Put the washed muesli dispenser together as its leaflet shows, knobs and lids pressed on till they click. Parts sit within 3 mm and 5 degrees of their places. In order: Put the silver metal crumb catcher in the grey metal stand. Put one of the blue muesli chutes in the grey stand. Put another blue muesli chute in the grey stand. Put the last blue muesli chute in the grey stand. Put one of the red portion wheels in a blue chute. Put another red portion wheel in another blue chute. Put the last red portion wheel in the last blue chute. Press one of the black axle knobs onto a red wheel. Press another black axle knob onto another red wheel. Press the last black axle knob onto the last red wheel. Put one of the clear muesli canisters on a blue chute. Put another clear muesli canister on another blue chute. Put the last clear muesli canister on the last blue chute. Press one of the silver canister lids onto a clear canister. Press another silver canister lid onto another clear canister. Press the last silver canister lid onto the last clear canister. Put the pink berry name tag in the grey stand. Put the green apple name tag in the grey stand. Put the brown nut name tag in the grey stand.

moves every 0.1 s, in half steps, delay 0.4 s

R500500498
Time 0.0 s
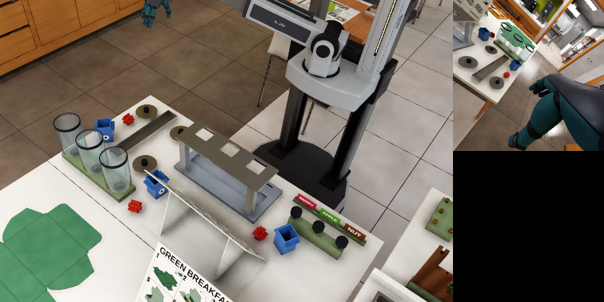C547 R439740661500600500435500424093t515490622i521603619m504605623r487605619l472601598e477695675

hold
Ri501500500r500493502l500498501
Ri502500500m501500500r500464501l501481507
Rm502500500r501442485l504457503
R499498496m502500500r503440464l509440482
Ri501500500r504463462l509453467
Rr503485473
Rr501498490l502495488
Rr500499495l502499498
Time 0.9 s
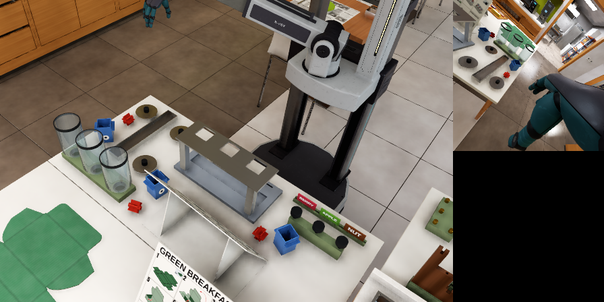C547 R439740661500600500435500424093t515490622i523603619m505605623r487569620l473580605e477695675

Rl501499498 B500497500
Rr500499497 B501491500
B502482500
Rl501500498 B504472500
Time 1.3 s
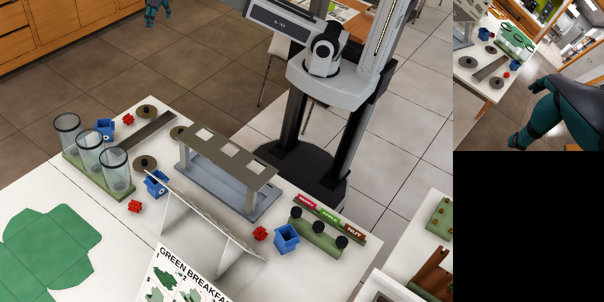C547 R439740661500600500436500424093t515490622i524603619m506605623r491532582l481534575e477695675

B505462500
B505455500
Rl501500500 B506448501
B507441501
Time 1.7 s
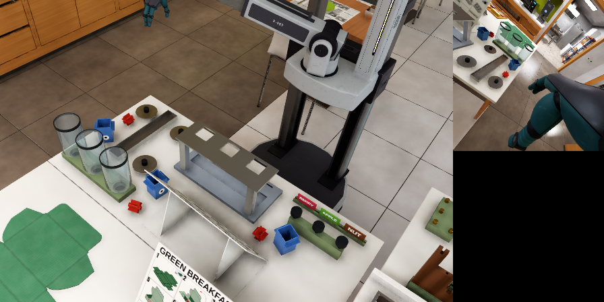C547 R437740663500600500435500424093t515490622i524603619m506605623r491531579l481532572e474695677

B508436500
B508432500
B508430501
B508431501
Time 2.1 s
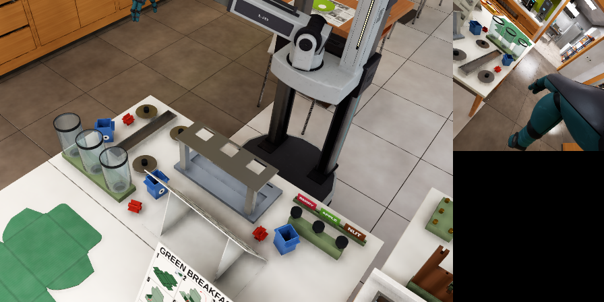C547 R423740671500600500436500424093t515490622i524603619m506605623r491531578l481532571e458695687

B508431500
B508432500
B508435501
B507441501
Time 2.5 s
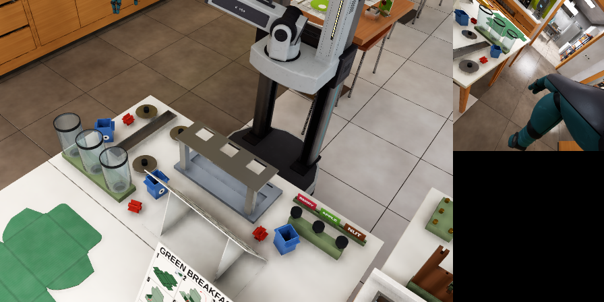C547 R397740688500600500436500423093t515490622i524603619m506605623r491531578l481532571e434695702

B507446500
B506454500
B505461501
B503470501
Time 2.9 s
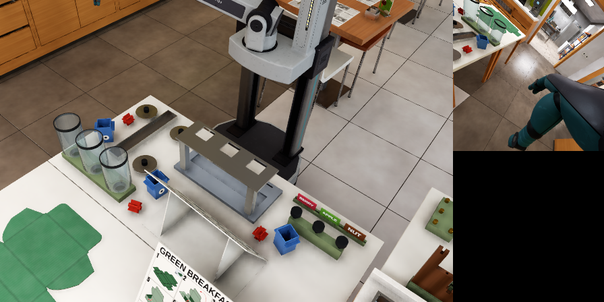C547 R376740702500600500436500423093t515490622i524603619m506605623r491531578l481532571e410695717

B502479500
B501490500
hold
hold
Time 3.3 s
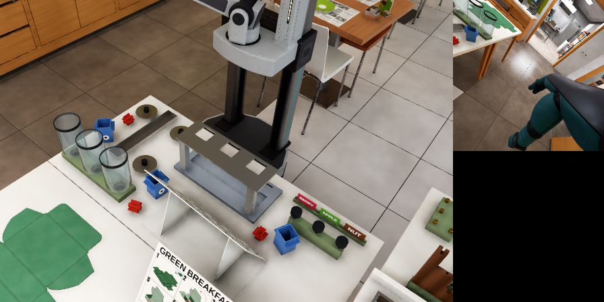C547 R357740713500600500436500423093t515490622i524603619m506605623r491531578l481532571e393695727

R500500498
hold
hold
hold
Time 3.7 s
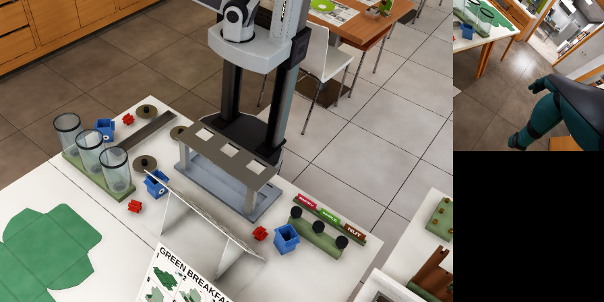C547 R351740716500600500436500423093t515490622i524603619m506605623r491531578l481532571e389695730

R501500494
R507506479500508500500t500504500i500497501m500496500
R512514460502516500500t500507500i500494502m500493500
R521524432502524500500t500510500i500491503m500490500
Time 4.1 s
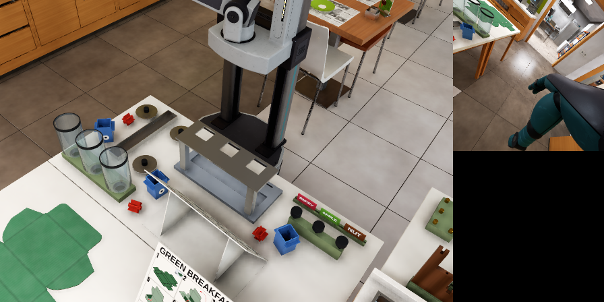C547 R351740717500600500436500423093t515490622i524603619m506605623r491531578l481532571e388695731

R528530410502528500500t500504501i500499500m500498500
R533534400502528500500t501519500i499493501m500490500r500499497l501500498
R532536398504528499500t500502500i500498501m500498500r500500499l501500500
R532536398504528499500t500500499m500497500r500500501
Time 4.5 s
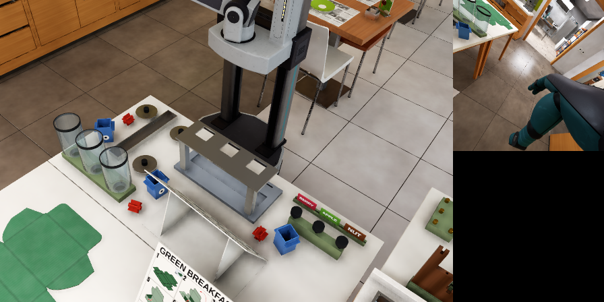C547 R352742713500600500432500427092t515494622i524600620m506601623r491531578l481532571e391696726

R532534398502526500500i501500500m500501500r500500501
R534536397502526500500i500499500
R535536399502526500500
R535538399502526500500
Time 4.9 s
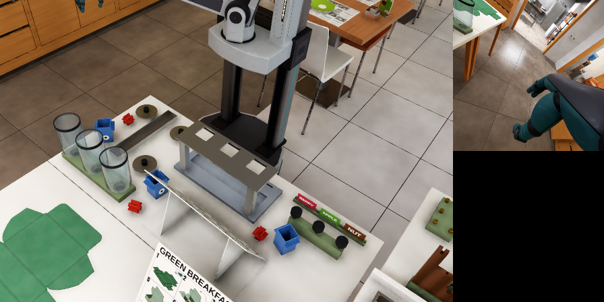C547 R359749693501600502418502443070t516508623i523593622m506592623r491531577l482532570e403703705

R535536401502526500500
R535538401502526500500
R537538401502526500500
R539538403500526500500
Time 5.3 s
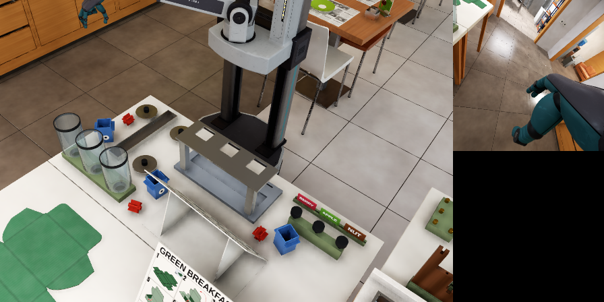C547 R366757672502600503408503460076t515503622i524593622m506593623r491531578l482532570e414709683

R541538402500526500500
R541538404502526502500
R541540404502526502500
R546540406500526502500
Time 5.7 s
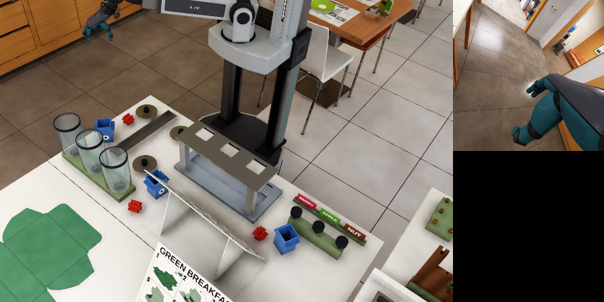C547 R374765652503600505402504478076t515502622i524593622m506593623r491531578l482532570e423716662

R546540408500524500500
R548538409500524500500
R550540409500526502500
R553540411498526502500
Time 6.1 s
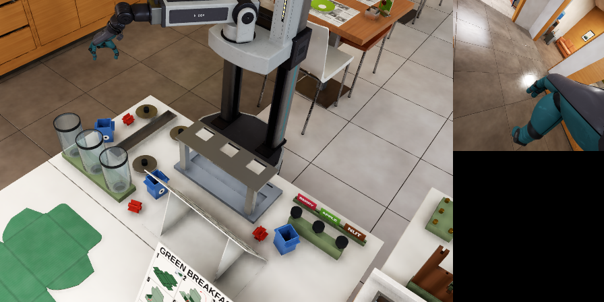C547 R382772634503600505400503495076t515502622i524593622m506593623r491531578l482532570e433723641

R555540410498526502500
R557540414500524502500
R557540416500524502500
R559542416498524502500
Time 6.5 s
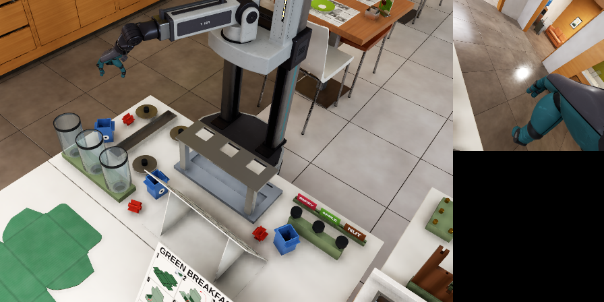C547 R393781613502600505401501516076t515502622i524593622m506593623r491531578l482532570e442730622

R561542415499526504500
R562542419499526504500
R560544421499524504500
R559550426499524504500
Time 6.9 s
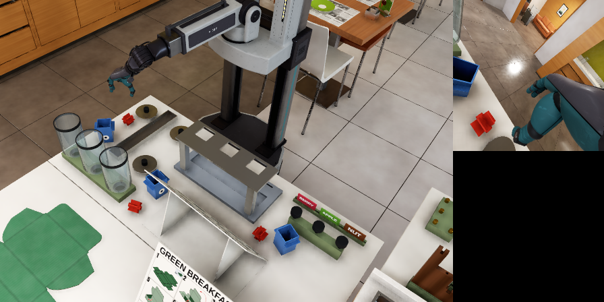C547 R404788597500600505405499532076t515502622i524593622m506593623r491531578l482532570e451737603

R558552430499524504500
R544552446498520502500
R525546468498514500500
R510528486
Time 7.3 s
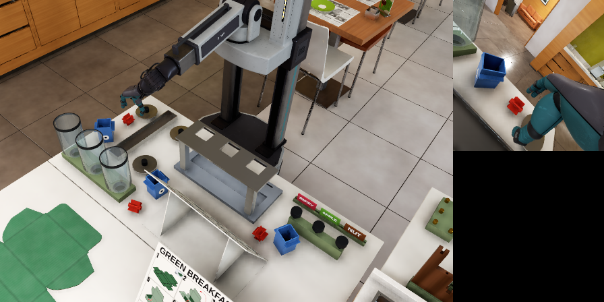C547 R419799577497600504414495551076t515502622i524593622m506593623r491531578l482532570e461746584

R502510498500502498500
hold
hold
hold
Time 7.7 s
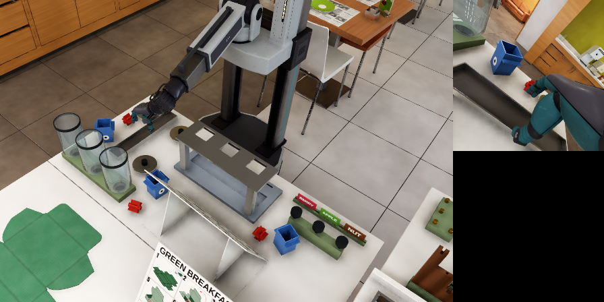C547 R429809566494600504423493563076t515502622i524593622m506593623r491531578l482532570e468756570

hold
R496500501
hold
R496500499
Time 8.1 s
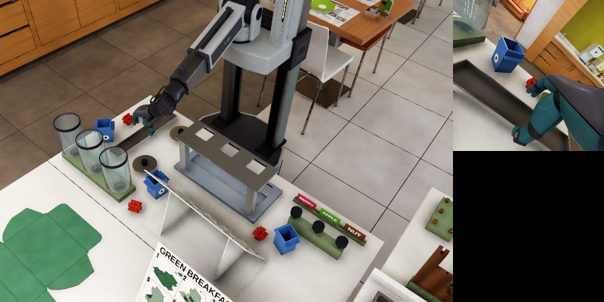C547 R429810566495600504423493564076t515502622i524593622m506593623r491531578l482532570e468757570

hold
hold
hold
R502512500t500503500i500491501m500497500
R504524499t500505500i500489501m500495500
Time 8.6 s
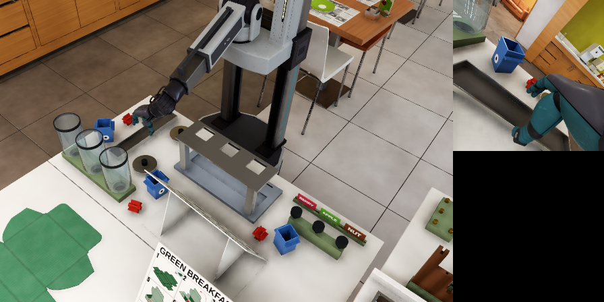C547 R429810566495600504423493564076t515502622i524593622m506593623r491531578l482532570e467756570

R504530499498500502500i500490501
R500528500t500504500i500494500m500495500
R500518500500500500500i500496500m500495500
Rt500502500i500501500m500495500
Rt500503500m500495500
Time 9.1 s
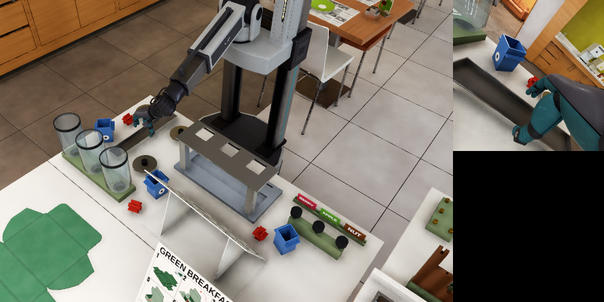C547 R429813566495600504423493564068t515505622i524585623m506591623r491531578l482532570e468759569

R498500500t500504500m500495500
Rm500495500
Rt500499500i500501500m500494500
Rt500508499i500497500m500496499r500500499l501500499
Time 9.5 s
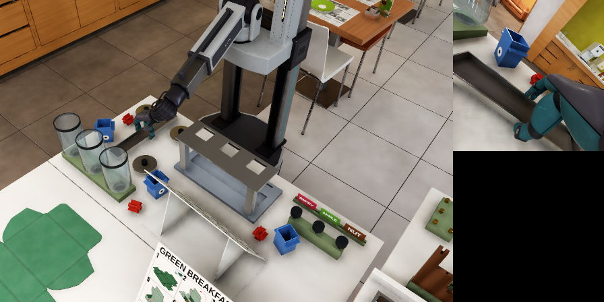C547 R430817565494600504423493564059t515509622i524581623m506584623r491531578l482532570e468762569

Rt500517498i499493500m500493498r500499496l501500497
Rt501524495i499490499m500490497l502499496
Rt501522496m500488498r500499496l502499496
Rt501523495i499490499m500487497r500499496l502499496
Rt501522496i499489500r500499496l501499496
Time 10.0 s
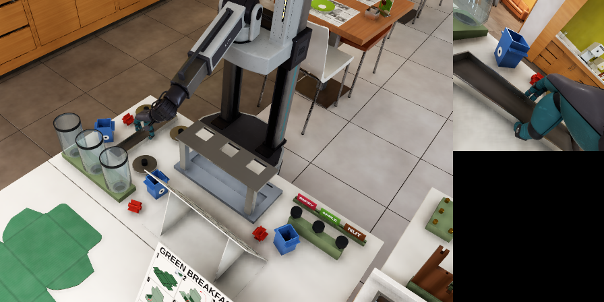C547 R429817566494600504423493564056t516510622i524582623m506580623r492531578l482532570e468762569

Rr500499496l501499496
Rr500499496l501500496
R498496500r500499496
R498478500r500499496l500500498
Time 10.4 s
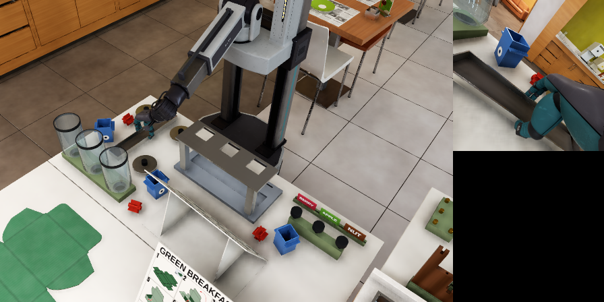C547 R430817565494600504423493564053t516513622i523581623m506581623r492530574l483531565e468762569

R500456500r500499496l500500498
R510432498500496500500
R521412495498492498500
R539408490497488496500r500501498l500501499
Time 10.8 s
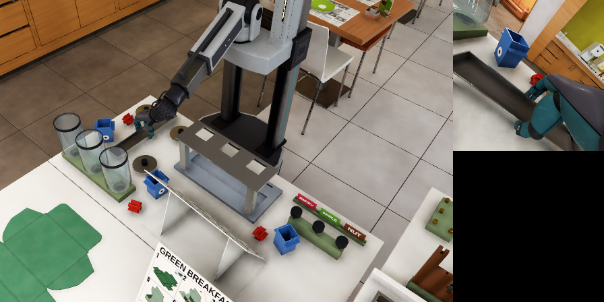C547 R429816566494600504423493564053t515513622i523581623m506580623r492528569l484530560e468762570

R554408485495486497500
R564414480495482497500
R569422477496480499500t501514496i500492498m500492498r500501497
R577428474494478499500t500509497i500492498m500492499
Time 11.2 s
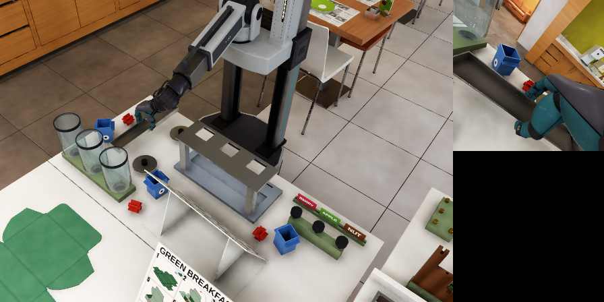C547 R433801565495600503421494561053t515513622i523580623m506580623r492528566l483530557e471751571

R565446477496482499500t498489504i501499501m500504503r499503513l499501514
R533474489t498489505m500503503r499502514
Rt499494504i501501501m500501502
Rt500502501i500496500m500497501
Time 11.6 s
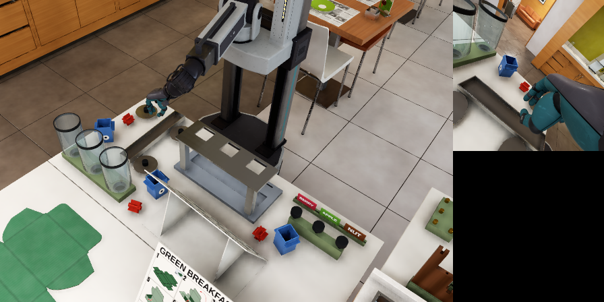C547 R447783560495600499413497550015t517537617i523567622m506566620r492529564l483531556e483734573

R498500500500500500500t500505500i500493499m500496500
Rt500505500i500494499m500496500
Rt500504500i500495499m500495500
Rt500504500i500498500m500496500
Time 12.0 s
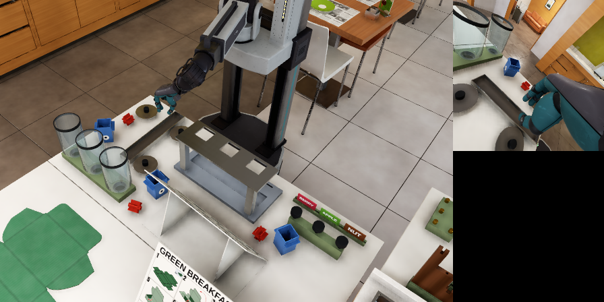C547 R454778558496600497410498544023t515529622i524567623m506566622r491531578l482532570e491728574

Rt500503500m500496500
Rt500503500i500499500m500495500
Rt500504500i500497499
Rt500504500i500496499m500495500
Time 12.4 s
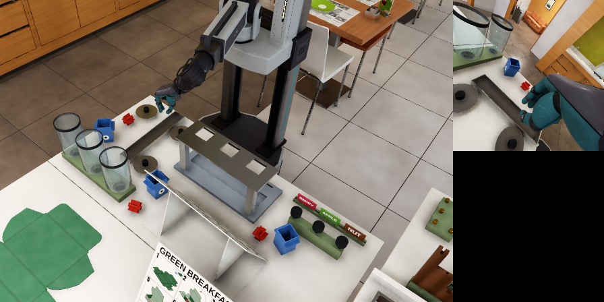C547 R454777558496600497410497544011t515534622i524560622m506561623r491531578l482532570e491728574

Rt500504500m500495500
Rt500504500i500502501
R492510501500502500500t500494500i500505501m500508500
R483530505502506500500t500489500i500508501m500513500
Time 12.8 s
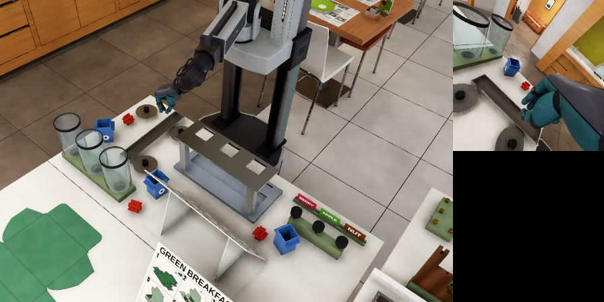C547 R454777558496600497410497544005t515538622i524558622m506556623r491531578l482532570e491728574

R469554509504510501500t500486500i500510501m500514500
R457578513504512501500t500487500i500512501m500512500
R452594516504514501500t500488500i500511500m500511500
R452600518504516501500t500489500i500511500m500511500
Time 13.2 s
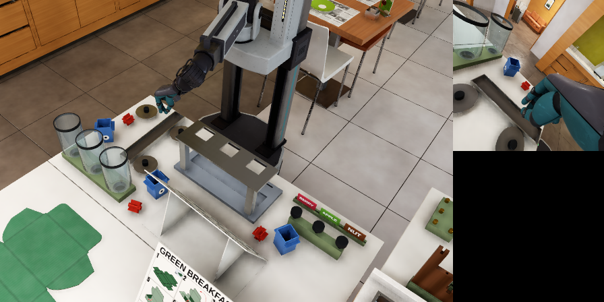C547 R453779558496600497411497545005t515538622i524559622m506557623r491531578l482532570e491729574

R458592515504514501500t500489500i500510500m500511500
R473574508504510501500t500489500i500511500m500511500
R485550505t500489500i500511500m500511500
R492522501t500488500i500511499m500511500
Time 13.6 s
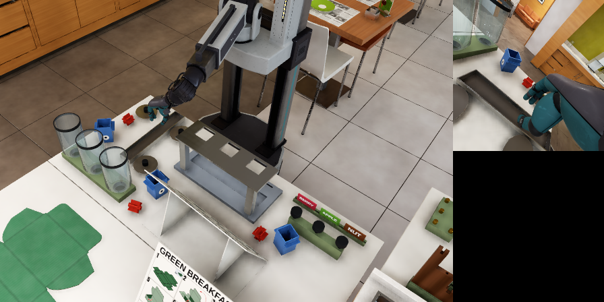C547 R445796561495600501416495553036t515522622i524573623m506573623r491531578l482532570e484742572

hold
hold
R500500500
hold
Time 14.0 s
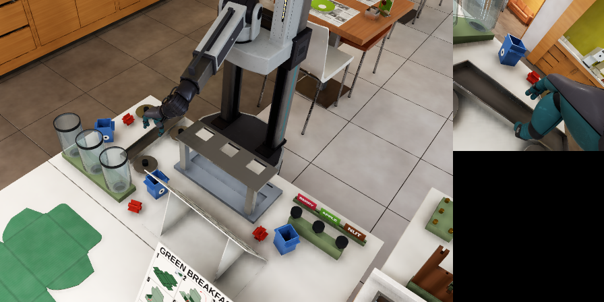C547 R440810563494600504419493558060t515510622i524586623m506585623r491531578l482532570e478756569

hold
hold
R500500500
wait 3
R496512501t500503500i500497501m500497500
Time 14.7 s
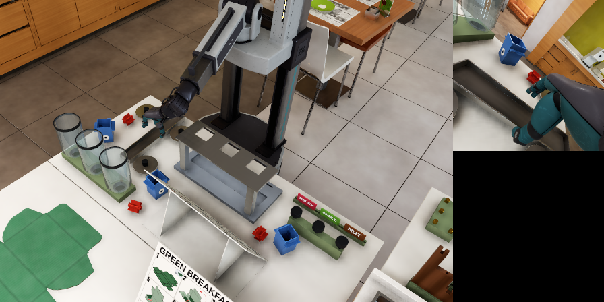C547 R440810563494600504419493558076t515502622i524593622m506593623r491531578l482532570e478756570

R496526501t500505500i500495501m500495500
R498532500i500495501
R498530500t500504500i500496500m500495500
R498518500m500495500
Rt500502500i500497500m500495500
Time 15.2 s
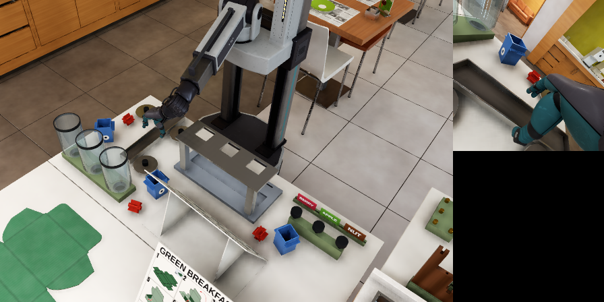C547 R440811563494600504419493558075t515503622i524592622m506592623r491531578l482532570e478757570

Rt500503500i500495500m500495500
Rt500503500i500495500m500495500
Rt500504500i500496500m500495500
Rt500499500i501500500m500499500
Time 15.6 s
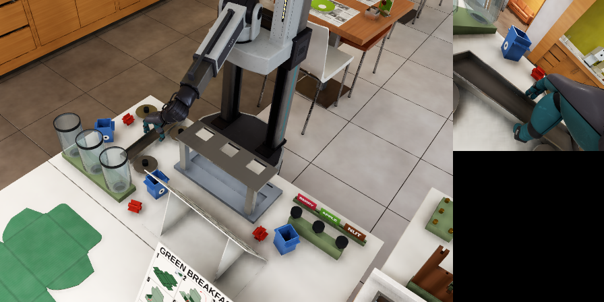C547 R440817563494600504419493558063t515508622i524586623m506585623r491531578l482532570e478762569

Rt500509499i500496500m500495499r500500498l501500500
Rt501519497i499491500m500491498r500499496l501500497
Rt501525495i499488499m500487497r500499496l502499496
Ri499488499r500499496l502499496
Rt501525495i499486499m499485497r500499496l502500496
Rr500499496l501500496
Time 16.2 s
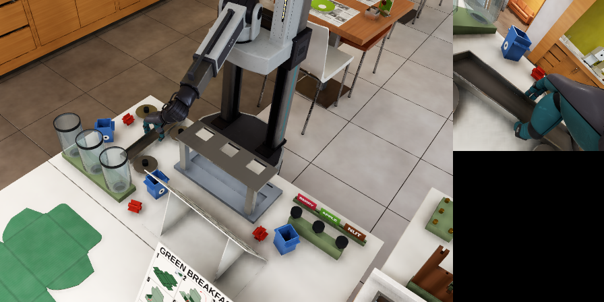C547 R440817563494600504419493558055t515511622i524581623m506581623r491531577l482532570e478762569

Rr500499496l501499496
Rr500499496l501499496
R498498500r500499496
R498480500t502525494r500499496
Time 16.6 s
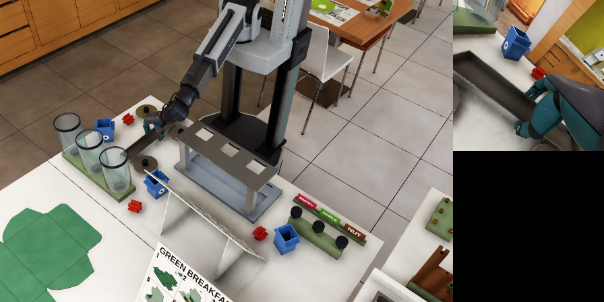C547 R440817563494600504419493558053t515512622i524580623m506580623r492530573l483531564e478762569

R502456502r500500496l500501499
R518436513506496499500
R539430526510490496500
R562436535515486494500t501525494r500500497l500501499
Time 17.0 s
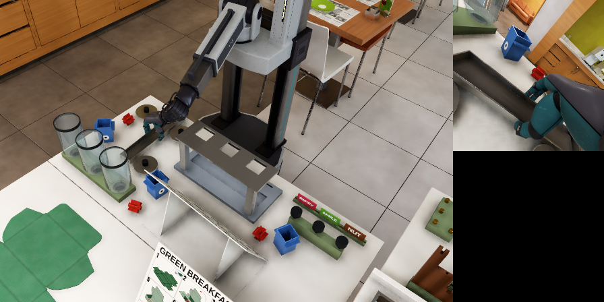C547 R440816563494600504419493558053t515512622i524580623m506580623r492529569l484530559e478762569

R583446535519484493500
R596460529521484493500
R603468522521480493500
R607476509521476493500
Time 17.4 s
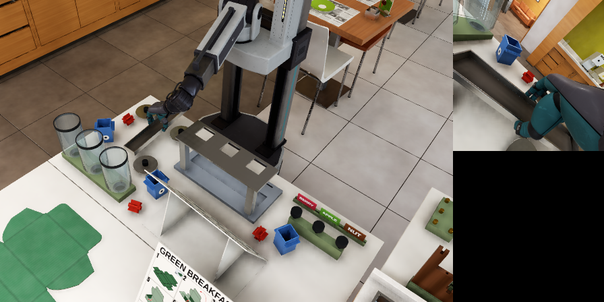C547 R446803567495600508416492554053t516512622i524580623m506580623r492529566l483531558e482752572

R609482497519474493500
R611490482515472492500
R607496473509468492500
R603502461505464493500
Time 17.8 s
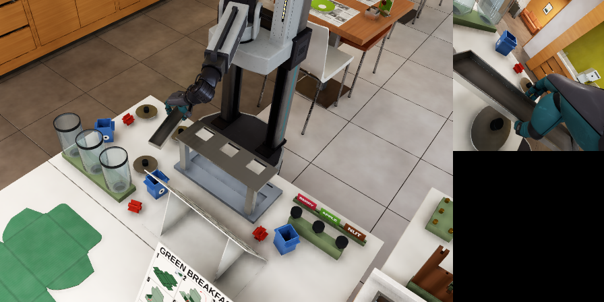C547 R463796572497598520410489543053t516512622i524580623m506580623r492529565l483531556e498745577

R596506452499464492500
R585510446495462493500
R574512446491462493500
R566514443489462494500
